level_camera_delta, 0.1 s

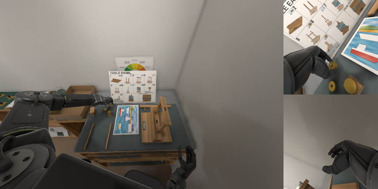R 209 511 128, -1 -21 98, 99 12 4, 36, tips 13 15 105, 18 64 105, 3 63 105, -11 64 102, -23 66 92. L -266 657 498, 0 100 0, -32 0 -95, 11, tips 13 -22 104, 13 -55 105, 5 -38 53, -8 -34 48, -18 -34 43. Base. Head 17 46. Camera 722, 0 72 69, 100 0 0

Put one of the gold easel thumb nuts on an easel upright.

R500500500500500500500t500500500l500500500 L527484494501499501489t501486496i501514496m500500500r500500500l500500500
